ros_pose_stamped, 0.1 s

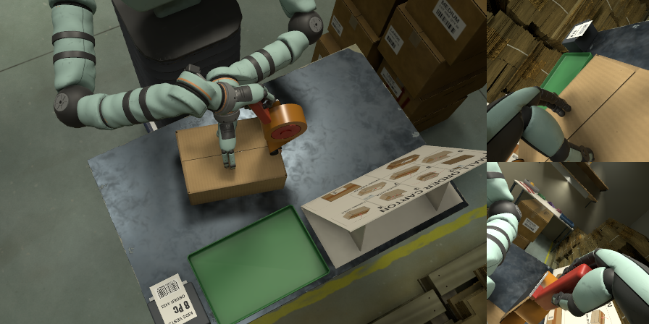R 475 0 1152, -3 28 -96, 25 93 26, 16, tips 13 26 104, 20 54 105, 4 54 105. L 457 -70 916, 0 0 -100, -96 27 0, 60, tips 13 -4 104, 18 -76 105, 4 -77 105. Base. Camera 912 -281 2092, -32 19 -93, 46 89 2
right_pose: {position: {x: 0.4755, y: -0.0003, z: 1.1525}, orientation: {x: -0.121, y: -0.982, z: -0.138, w: 0.032}}
right_gripper: {position: 0.0159}
right_thumb: {thumb_x: 0.0134, thumb_y: 0.0256, thumb_z: 0.1040}
right_index: {index_x: 0.0195, index_y: 0.0537, index_z: 0.1049}
right_middle: {middle_x: 0.0039, middle_y: 0.0544, middle_z: 0.1045}
left_pose: {position: {x: 0.4565, y: -0.0696, z: 0.9159}, orientation: {x: -0.603, y: 0.798, z: -0.001, w: 0.001}}
left_gripper: {position: 0.0605}
left_thumb: {thumb_x: 0.0132, thumb_y: -0.0037, thumb_z: 0.1044}
left_index: {index_x: 0.0177, index_y: -0.0762, index_z: 0.1055}
left_middle: {middle_x: 0.0037, middle_y: -0.0774, middle_z: 0.1045}
base: {forward: 0.0000, left: 0.0000, turn_left: 0.000}

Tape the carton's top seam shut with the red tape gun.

right_pose: {position: {x: 0.4756, y: -0.0037, z: 1.1508}, orientation: {x: -0.121, y: -0.982, z: -0.140, w: 0.033}}
right_gripper: {position: 0.0010}
right_thumb: {thumb_x: 0.0192, thumb_y: 0.0587, thumb_z: 0.0869}
right_index: {index_x: 0.0165, index_y: 0.0310, index_z: 0.0948}
right_middle: {middle_x: 0.0041, middle_y: 0.0412, middle_z: 0.0987}
left_pose: {position: {x: 0.4440, y: -0.0654, z: 0.9251}, orientation: {x: -0.603, y: 0.798, z: 0.004, w: -0.001}}
left_gripper: {position: 0.0622}
left_thumb: {thumb_x: 0.0123, thumb_y: -0.0031, thumb_z: 0.1042}
left_index: {index_x: 0.0175, index_y: -0.0771, index_z: 0.1055}
left_middle: {middle_x: 0.0037, middle_y: -0.0771, middle_z: 0.1048}
base: {forward: -0.0001, left: 0.0000, turn_left: 0.000}
